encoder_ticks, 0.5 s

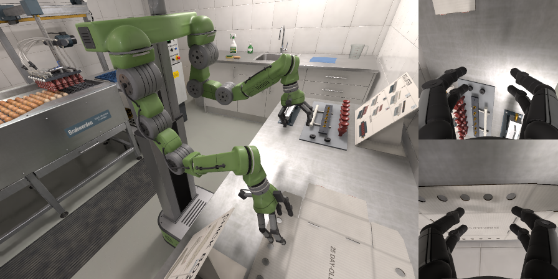R joints 5 5 25 92 147 111 48, 614 -235 57, 50 0 -87, -2 100 0, 84, tips 18 -50 147, 18 50 147, -18 50 147, -18 -50 147. L joints 1 -17 90 54 53 -138 52, 549 209 178, 31 1 -95, -95 -2 -31, 78, tips 18 47 147, 18 -47 147, -18 -47 147, -18 46 146. Torso joints 738. Base. Camera 634 -604 623, -47 67 -57, 84 53 -8
2110,2103,2328,3093,3719,3312,2598,84,18,-50,147,18,50,147,-18,50,147,-18,-50,147,2064,1850,3067,2663,2646,478,2640,78,18,47,147,18,-47,147,-18,-47,147,-18,46,146,738,0,0,2048

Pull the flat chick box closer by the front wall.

2111,2109,2284,3067,3766,3227,2638,80,18,-45,147,18,48,147,-18,48,147,-18,-48,147,2065,1849,3067,2664,2646,478,2640,78,18,47,147,18,-47,147,-18,-47,147,-18,47,146,738,0,0,2048
